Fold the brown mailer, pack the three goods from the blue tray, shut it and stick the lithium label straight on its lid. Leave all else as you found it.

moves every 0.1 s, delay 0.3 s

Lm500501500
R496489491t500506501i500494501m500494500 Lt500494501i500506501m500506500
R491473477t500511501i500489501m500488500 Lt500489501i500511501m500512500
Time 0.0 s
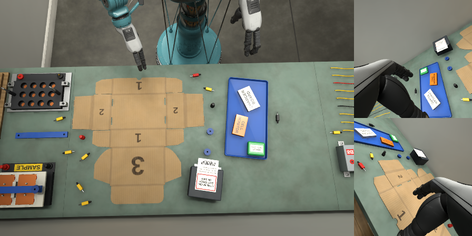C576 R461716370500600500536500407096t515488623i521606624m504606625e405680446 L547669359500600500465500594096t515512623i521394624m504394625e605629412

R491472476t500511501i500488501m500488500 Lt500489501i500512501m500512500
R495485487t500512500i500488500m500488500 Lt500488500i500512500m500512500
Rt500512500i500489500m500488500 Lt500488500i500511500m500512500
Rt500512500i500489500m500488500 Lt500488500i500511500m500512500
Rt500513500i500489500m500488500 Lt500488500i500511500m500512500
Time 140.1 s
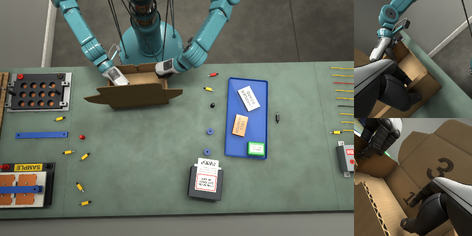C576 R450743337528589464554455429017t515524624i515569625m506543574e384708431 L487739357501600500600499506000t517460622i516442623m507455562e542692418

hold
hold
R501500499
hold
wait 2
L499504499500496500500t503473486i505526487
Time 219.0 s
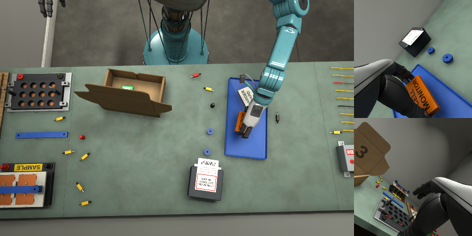C576 R383704411491582443487443419096t515488623i521605624m504607625e404691527 L564736307499600496528504596082t515505625i521408626m504408625e597685399

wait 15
L499477500
L497456501500501500500
L488454506500504500500
L477467513501507500500
L466481518500512500500
L458491521500516500500
L453498524500519500500
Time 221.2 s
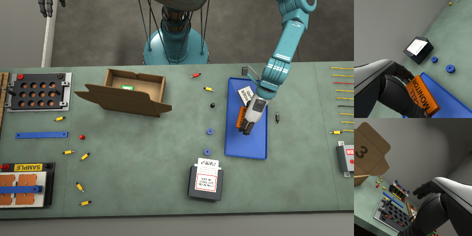C576 R383704411491582443487443419096t515488623i521605624m504607625e404691527 L561722308499600496531504595082t515505625i521408626m504408625e600680398

L450500526500519500500e493504493
L448502527500519500500e491507492
L448501526500519501500e488507489
L448501525501519501500e486508486
L448501524501519500500e481510484
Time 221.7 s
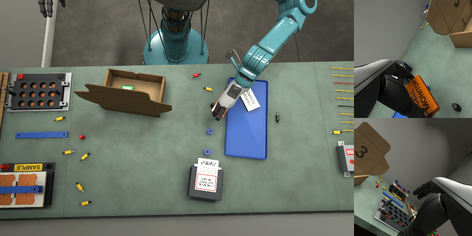C576 R383704411491582443487443419096t515488623i521605624m504607625e404691527 L535718322498600497561504580082t515505625i521408626m504408625e599680395

L449502521500519500500
L451501517500519501500
L454501513500520501500
L456501510500520501500
L457501507500520500500
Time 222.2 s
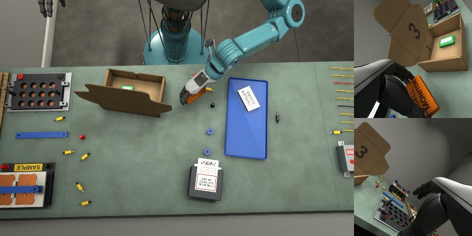C576 R383704411491582443487443419096t515488623i521605624m504607625e404691527 L511719332498600498582503557082t515505625i521408626m504408625e591684388

L457501505501520500500
L457500504500520501500
L457501504500520501500
L458502504500520500500
L459504504500519500500
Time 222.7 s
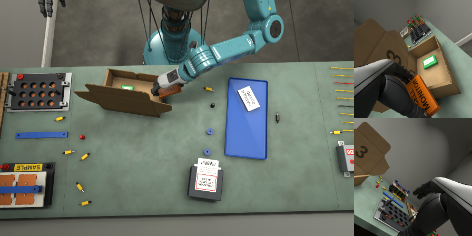C576 R383704411491582443487443419096t515488623i521605624m504607625e404691527 L488720337497600499597503525082t515505625i521408626m504408625e574689378

L467511503500515500500t500492502
L477519503500510500500
L488530502500505501500
L495537501
L499541500
